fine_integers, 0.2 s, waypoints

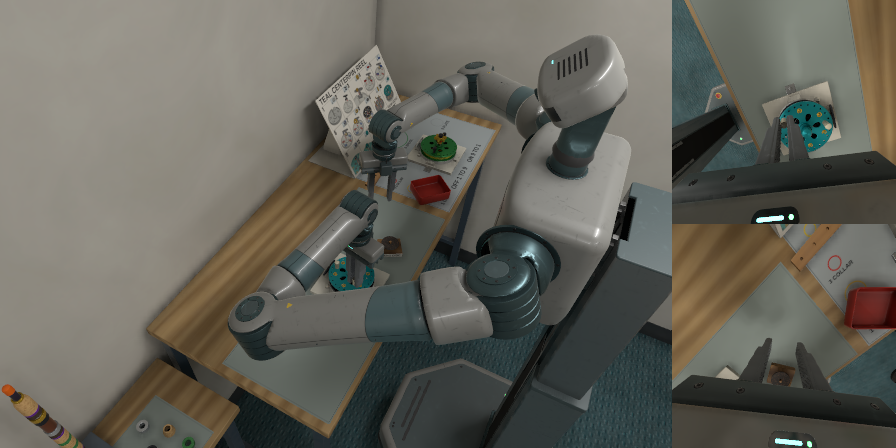R 494 -241 104, 0 0 -100, -79 -61 0, 45. L 417 68 105, 0 0 -100, 98 -20 0, 12. Base. Camera 85 754 1139, 33 -59 -73, -87 -49 -1
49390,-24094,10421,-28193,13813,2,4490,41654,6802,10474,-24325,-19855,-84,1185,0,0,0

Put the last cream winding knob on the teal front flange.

49377,-24158,10416,-28182,13807,-2,4490,40448,2275,9297,-25212,-18808,74,0,1,-5,-4
